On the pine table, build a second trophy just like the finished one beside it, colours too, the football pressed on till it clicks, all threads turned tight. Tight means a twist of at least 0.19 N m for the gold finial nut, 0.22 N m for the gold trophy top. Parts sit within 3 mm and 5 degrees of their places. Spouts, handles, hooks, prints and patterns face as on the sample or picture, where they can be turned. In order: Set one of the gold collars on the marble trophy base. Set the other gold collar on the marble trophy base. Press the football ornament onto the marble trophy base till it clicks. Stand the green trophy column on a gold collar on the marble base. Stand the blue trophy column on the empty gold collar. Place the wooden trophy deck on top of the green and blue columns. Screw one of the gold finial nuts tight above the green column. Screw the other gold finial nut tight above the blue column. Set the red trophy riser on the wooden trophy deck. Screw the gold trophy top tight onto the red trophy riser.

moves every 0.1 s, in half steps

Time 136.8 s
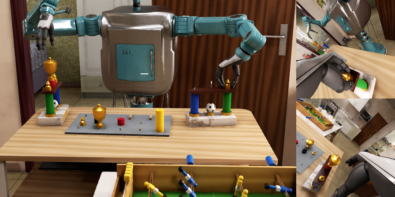C516 R389573734500600500480500402096t515488623i521606624m504606625e355564807 L584611694501600500595499469025t515473624i525434625m507433625e605555752

L498500500500382502500
L500500500498386500500
L500498500498390500500
L500498500498394500500
L500500500498400500500
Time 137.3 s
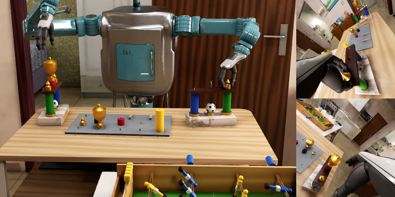C516 R389573734500600500480500402096t515488623i521606624m504606625e355564807 L584611694501600501577498564026t515474624i524433626m507433625e619561776

L498500498498404500500
L498498498498406502500
L500498500498408502500
L502500500500406500500
L502500498500400500500
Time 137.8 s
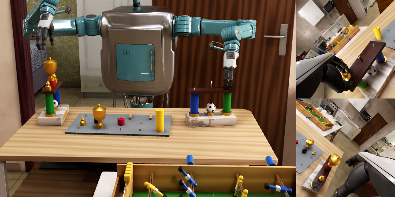C516 R389573734500600500480500402096t515488623i521606624m504606625e355564807 L584611694500600501503499600026t515474624i524433626m507433625e620563782

L501500496500394500500
Re500498500 L502500498500390500500e472466424
L502500498500386498500
L504498499500382498500
L500502500500382498500e439464404
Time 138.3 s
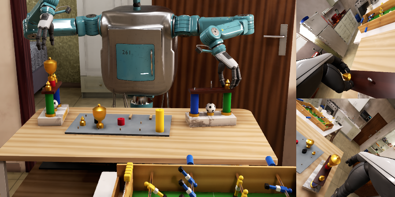C516 R389573734500600500480500402096t515488623i521606624m504606625e355564807 L584611694499600500417499556026t515474624i524433626m507433625e612556763

L500500500502382498500
L502498500502388498500t500498500i500503500m500503500
L500500502502414500500t500496500i500505500m500505500
L500500502500448500500t500496500i500505500m500505500
L500500500500490500500t500501500i500506500m500505500
